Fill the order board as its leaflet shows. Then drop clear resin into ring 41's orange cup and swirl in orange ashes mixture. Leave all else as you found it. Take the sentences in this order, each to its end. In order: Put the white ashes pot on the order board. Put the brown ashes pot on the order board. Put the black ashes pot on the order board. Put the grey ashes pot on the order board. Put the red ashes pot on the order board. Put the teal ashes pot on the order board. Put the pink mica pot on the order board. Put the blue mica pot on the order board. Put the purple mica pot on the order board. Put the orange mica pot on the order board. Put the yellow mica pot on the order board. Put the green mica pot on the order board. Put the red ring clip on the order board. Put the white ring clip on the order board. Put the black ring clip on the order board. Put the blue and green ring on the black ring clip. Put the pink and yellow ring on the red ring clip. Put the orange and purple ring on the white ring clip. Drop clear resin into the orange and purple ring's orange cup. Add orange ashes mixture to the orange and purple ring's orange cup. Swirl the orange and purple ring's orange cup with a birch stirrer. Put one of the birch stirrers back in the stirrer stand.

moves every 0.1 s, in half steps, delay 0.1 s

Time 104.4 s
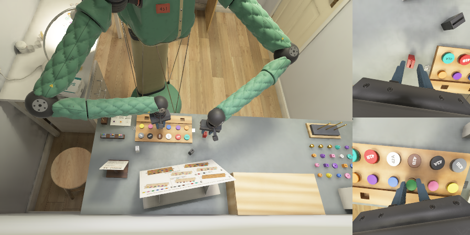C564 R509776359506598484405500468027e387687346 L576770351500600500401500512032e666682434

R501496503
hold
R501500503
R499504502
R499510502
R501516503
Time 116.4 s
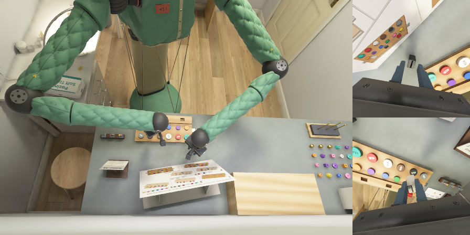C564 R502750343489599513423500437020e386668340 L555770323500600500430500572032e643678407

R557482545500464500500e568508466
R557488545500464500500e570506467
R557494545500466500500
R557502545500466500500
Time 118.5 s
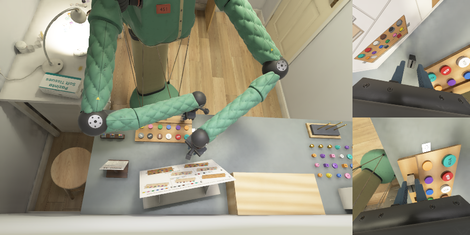C564 R544769374483598500501500400020e440685329 L555770323500600500430500572032e642678406

R502500501500502500500 L499510504
R503504502 L499524504
R503512502 L499526504
R502518501 L501522503
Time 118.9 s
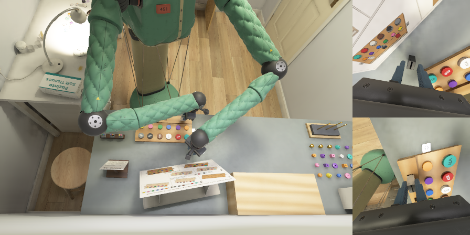C564 R544770374483598500500500400020e440686329 L554774323500600500430500572032e641681407

R501518503 L502512501
R501524503e505508503
R499522502
hold
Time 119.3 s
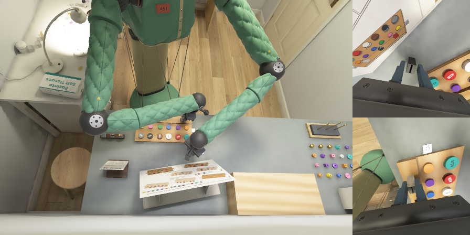C564 R544772374482598500500500400020e441686329 L554776323500600500430500572032e641682407

hold
hold
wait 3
L503496502
hold
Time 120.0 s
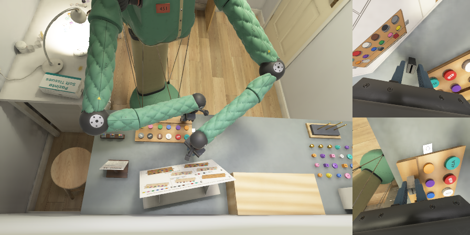C564 R544772374482598500500500400019e441686329 L554777323500600500430500572032e641682407

hold
hold
R501500503
R501490503
R501482503
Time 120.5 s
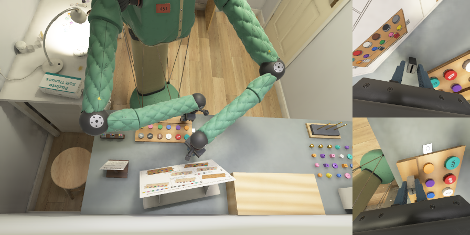C564 R544772374483598500500500400019e441686329 L555777323500600500430500572032e641682407

R501478503
R499482504
R499488504
hold
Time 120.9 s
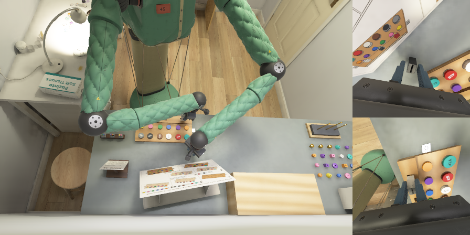C564 R544769374483598500500500400019e440685329 L555776323500600500430500572032e641682407

hold
hold
R501500503
R501506503
R501514503
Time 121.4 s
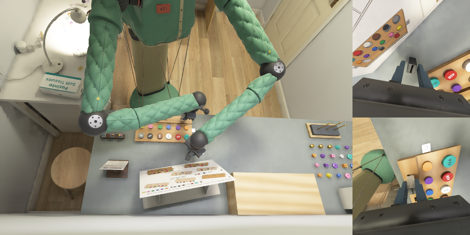C564 R544769374483598500500500400019e440685329 L555776323500600500430500572032e641682407

R501518503
R499518504
R499516504
R501512503
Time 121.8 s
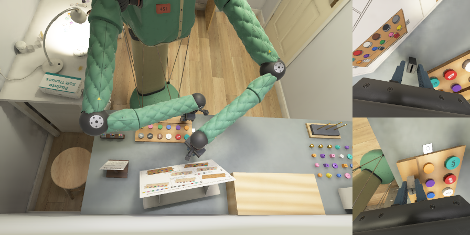C564 R544772374483598500500500400019e441687330 L555776323500600500430500572032e641682407

hold
hold
R501500503
R501490503
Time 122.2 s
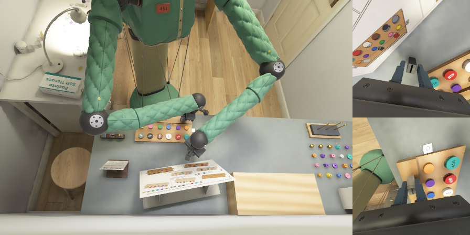C564 R544772374482598500500500400020e441687330 L555777323500600500430500572032e641682407

R501482503
R501476503
R499482504
R499488504
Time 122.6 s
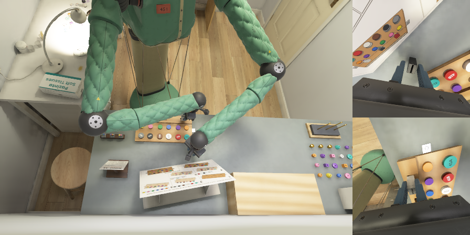C564 R544769374483598500500500400019e440685329 L555776323500600500430500572032e641682407

hold
R502496501
hold
hold
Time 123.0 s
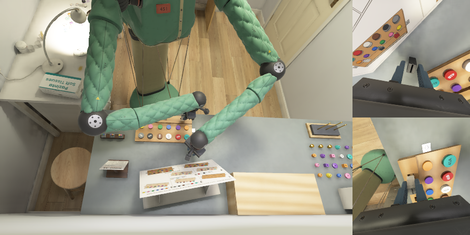C564 R544769374483598500500500400019e440685329 L555777323500600500430500572032e641682407

R501500503499500504500e514498497
R501504503499500509500e524498497
R502508501499500512500
R501508503500500514500
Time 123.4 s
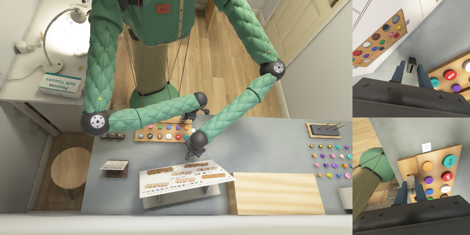C564 R544770374476597500500500400019e444685329 L555776323500600500430500572032e641682407

R499508502500500514500
R501504503499500509500
R501500503499500504500
R499498502
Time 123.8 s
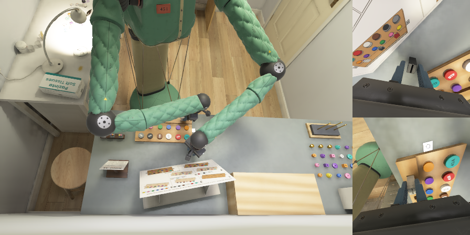C564 R544772374470595500500500400019e448685329 L555777323500600500430500572032e641682407

hold
hold
hold
R501500503
hold
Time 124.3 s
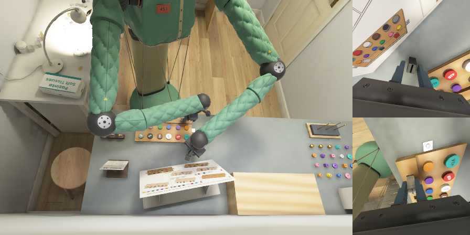C564 R544772374470595500500500400019e448686329 L555776323500600500430500572032e641682407

R499504504
R499506504
R501508503
R501508503
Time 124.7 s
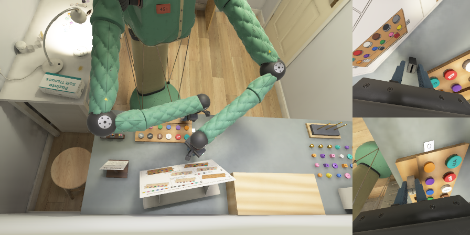C564 R544773374470595500500500400019e448686329 L555776323500600500430500572032e641682407

R501510503
R501510503
R501508503
R501506503
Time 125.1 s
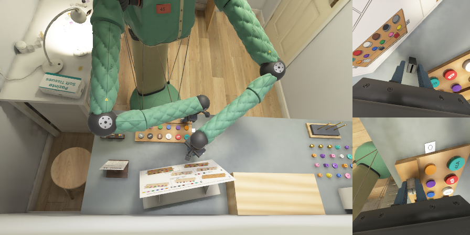C564 R544776374470595500500500400019e448688330 L555776323500600500430500572032e641682407

R501498503
hold
R499498502
hold
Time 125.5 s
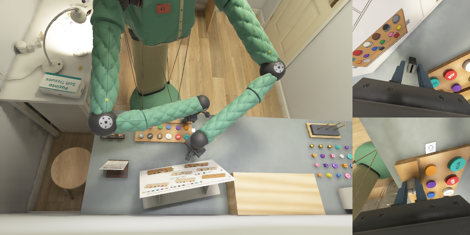C564 R544776374470595500500500400019e448688330 L555777323500600500430500572032e641682407

hold
hold
R501498503500500500514 L501496503500500500481
R501498503500500500513
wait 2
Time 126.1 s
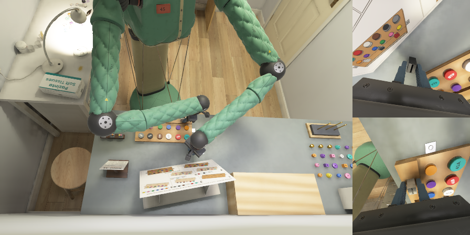C564 R544776374470595500500500400032e448688330 L555776323500600500430500572019e641682407

R501496503
R501480503
R499460502 L501498503500500500492
R481448497
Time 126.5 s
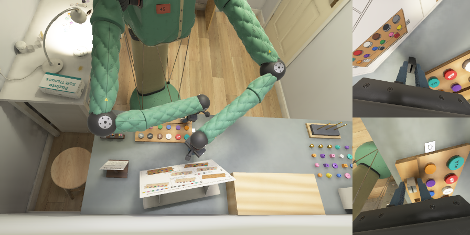C564 R544772374470596500500500400032e448686329 L555776323500600500430500572019e641682407

R456446490499500497500 L501496503
R429458484499500494500 L498484503500502500500
R407474481499500494500e395468502 L496466507500504500500
R396488479501500496500e385468510 L484450521500510500500
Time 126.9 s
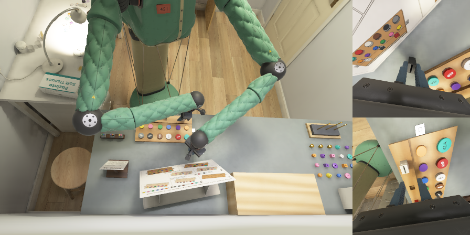C564 R526763369474597499500500400032e430679328 L554772324500600500432500573019e642680407

R399492479502500494500e381472520 L472444539500518500500
R400496477500500493500e379474527 L461448556500522500500
R400498477500500493500e380472533 L453454567500526500500
R402496478500500493500e383470540 L450460572500530500500
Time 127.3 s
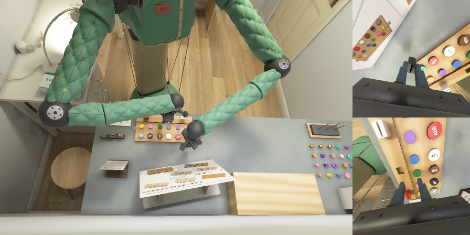C564 R507763364479598500500500400032e402672334 L546762334500600499444501583019e644675407

R402496478500500493500e384470548 L449468574500532500500
R399498479500500493500e384466555 L446478577502532501500
R401498480498500492500e391462560 L445484576502530501500
R398498476498502492500 L443490579500532500500
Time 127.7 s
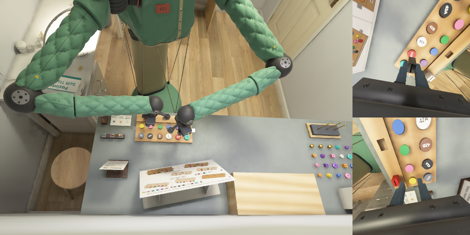C564 R484763358486599500500500400032e375664346 L533757350500600499466500594019e643673405

R400498477500500493500 L444498578501532498500
R399496479500500493500 L444510578501530498500
R397496478500500493500 L446518577502528501500e467514481
R397498478500500493500 L453526567502524501500e469520485
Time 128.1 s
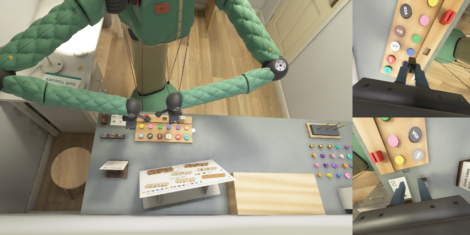C564 R459763352492600500500500400032e352656364 L519760368500600500490500600019e638675401

R402498478500500493500 L467530550500520500500e472528491
R400500477499500494500 L478534533500514500500e477526495
R402504478499500494500 L492530516499506502500e485518497
R412510480499500494500 L500522507500504500500e493514500
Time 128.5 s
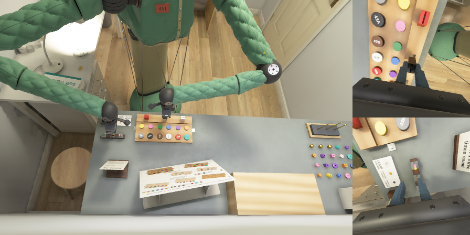C564 R439763347497600500500500400032e337647382 L515767374500600500499500600019e634680400

R428516486499500494500 L502512501500502500500e493512500
R450522488 Le494504498
R474526495 L501500503
R491520499500500500500
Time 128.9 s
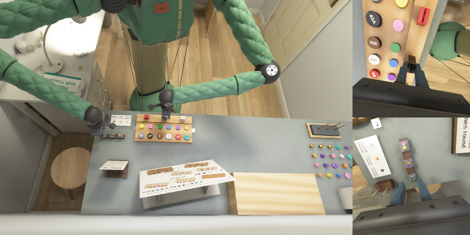C564 R428768344499600500500500400032e332645389 L515769374500600500500500600019e634681401

R499512502
R501504503
hold
hold
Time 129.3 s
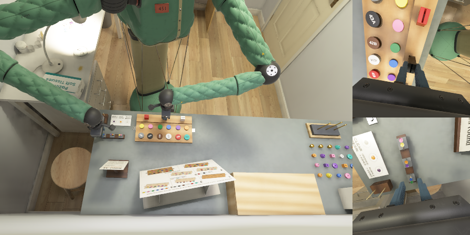C564 R428771344500600500500500400032e333645388 L515769374500600500500500600019e633681401

L501500503
L499504502
L499512502
L501518503
L502518501
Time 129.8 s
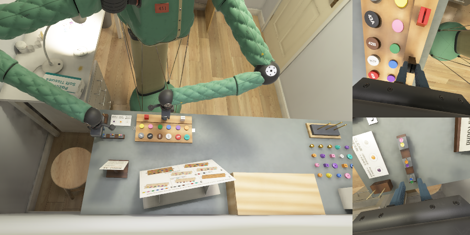C564 R428771344500600500500500400032e333645388 L515771374500600500500500600019e633682401

L502516501
hold
hold
L501500503
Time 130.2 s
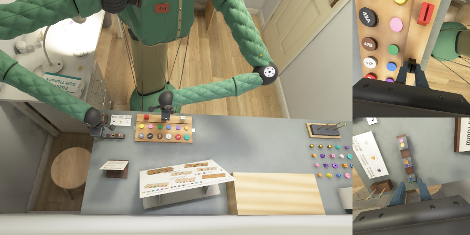C564 R428771344500600500500500400032e333645388 L515774374501600500500500600019e633684401

hold
R501498503500500500488 L501500503500498500514
L501500503500498500513
hold
hold
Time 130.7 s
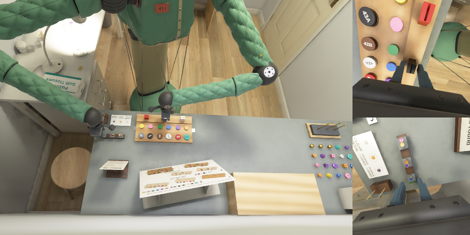C564 R428771344500600500500500400032e333645388 L515774374501600500499500600032e632684401

hold
hold
hold
hold
R502502501 L501488503
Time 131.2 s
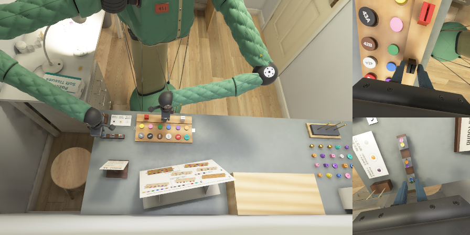C564 R428771344500600500500500400020e333645388 L515774374501600500499500600032e632684401

R502512501 L501470503
R502520501 L502458501
R502520504 L502458501
R502512504 L501468503
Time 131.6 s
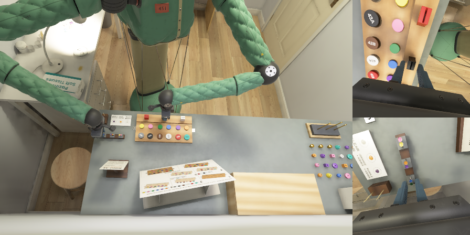C564 R428774343500600500500500400020e334647386 L515768374501600500499500600032e634680401

L501480503
R501498503 L501488503
hold
hold
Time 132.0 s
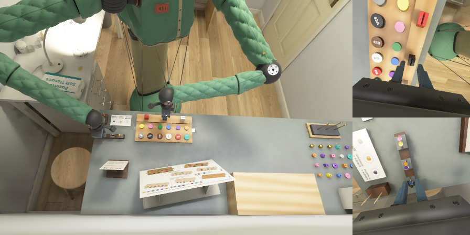C564 R428776344500600500500500400020e334647386 L515764374501600500499500600032e634679400

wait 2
R502496501498500499486
hold
R501496503500500500500
hold
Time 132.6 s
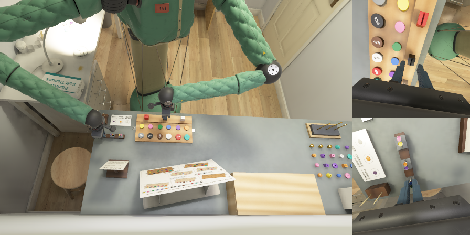C564 R428776343500600500500500400009e334647386 L515765374501600500499500600032e634679400

R502494504 L505496503
R502478504500500500497 L520492506500498500500e512490503
R508462506 L539488509499494502500
R532454514 L560482514499490502500
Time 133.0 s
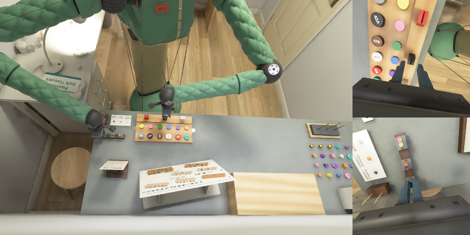C564 R428773344500600500500500400009e333646387 L517764374501600500498500600032e638677403

R558454521 L575478516500486500500
R578464528500500500497 L587474517500480500500
R590476531500500500497 L595474520500478500500
R592482532e549526429 L595474520500478500500e570472561
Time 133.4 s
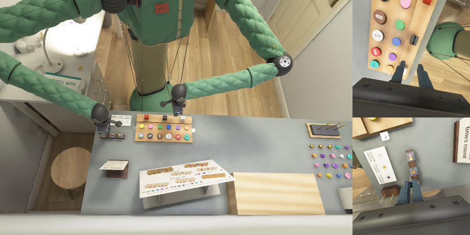C564 R444764349500600500500500400009e338649380 L537759378500600499483501599032e654673415

R593484533 L593472519500476500500e568470564
R593484533 L596472518500476500500e568472571
R592488535 L595474520501476498500e564476574
R592488535 L594472521501476498500e560476576
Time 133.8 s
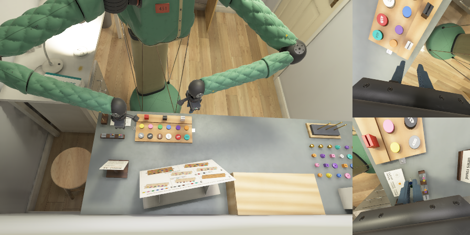C564 R462762355500600500500500400009e350654366 L555754382500600499468501595032e670667432

R593486533 L595472520500476500500e558470579
R595486534 L595474520500476500500
R596486532 L596474518500478500500
R592486532 L582476518500484500500
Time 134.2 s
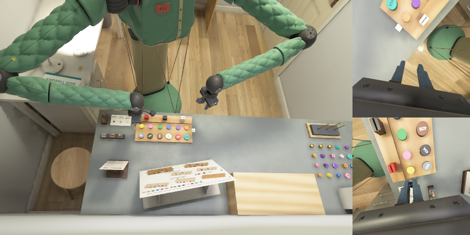C564 R482760363500600500500500400009e367662351 L576748386500600500451500587032e682661452

R592486532 L567478515500486500500
R593490533 L552484513500490500500
R589496532e607532446 L535490509501494498500
R579504529 L523492505501496498500
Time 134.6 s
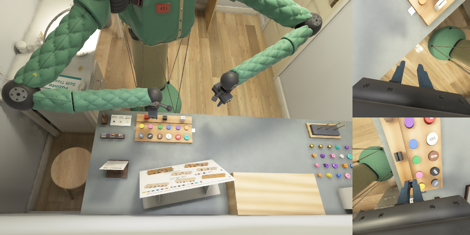C564 R503758370500600500500500400009e388670339 L590745389500600500443500582032e687657463

R565512521 L513494502
R541520515 L505496503
R518524509
R502518504500500500500
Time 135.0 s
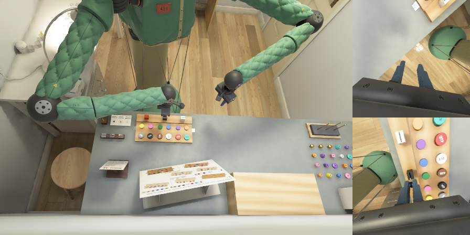C564 R515761374500600500500500400009e399676336 L593744389500600500442500582032e688657465

R498510503
R499504502
hold
hold
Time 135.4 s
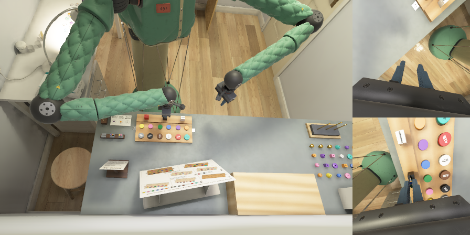C564 R515764374500600500500500400009e400677336 L593744389500600500442500582032e688657465

hold
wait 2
R496498502 L496498502
hold
L497498501
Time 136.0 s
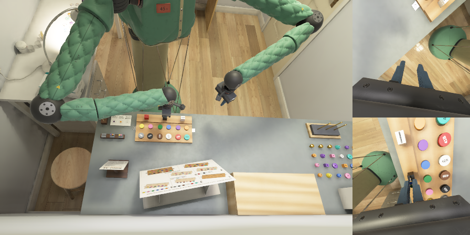C564 R515764374500600500500500400009e399677336 L592744389500600500442500582032e688657465

hold
hold
R501500503
R502504501
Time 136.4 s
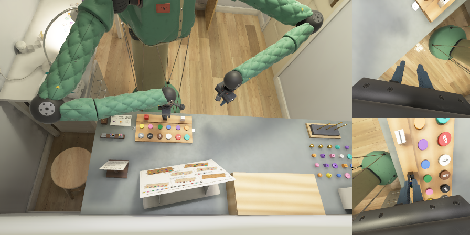C564 R515764374500600500500500400009e400677336 L592744389500600500442500582032e688657465

R500510500
R499514502
R499516502
R499512502
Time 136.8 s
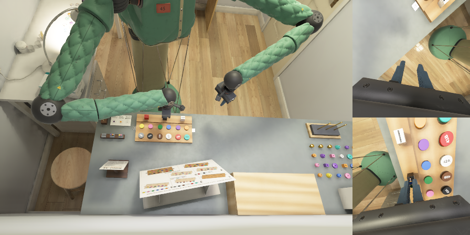C564 R515768374500600500500500400009e400678336 L592744389500600500442500582032e688657465

R499506502
hold
hold
R499498502
hold
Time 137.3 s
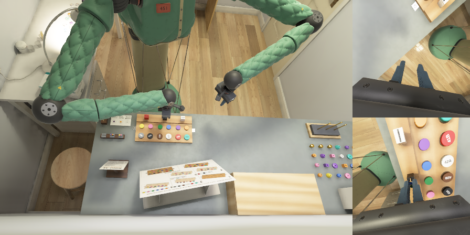C564 R515768374500600500500500400009e400679336 L592744389500600500442500582032e688657465

hold
hold
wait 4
R499498502500500500511
hold
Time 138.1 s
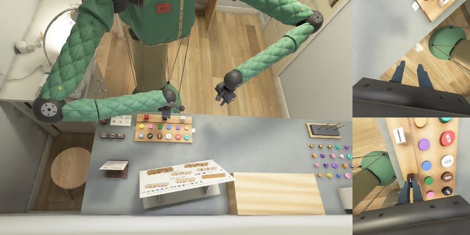C564 R515768374500600500500500400009e400679336 L592744389500600500442500582032e688657465

hold
hold
R499494502
R497480501
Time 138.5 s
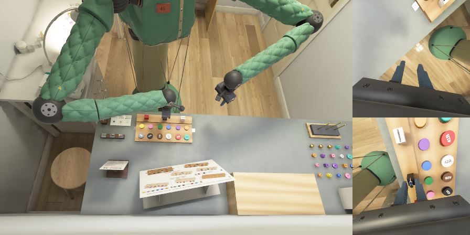C564 R515767374500600500500500400020e400678336 L592744389500600500442500582032e688657465

R489466498
R466464487
R440470475
R419482466
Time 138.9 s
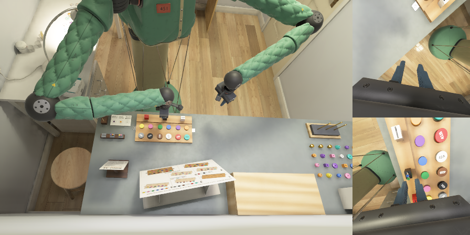C564 R506760369500600500500500400020e391673339 L592744389500600500442500582032e688657465

R412492463e412456538
R410500462
R413502461
R410504462
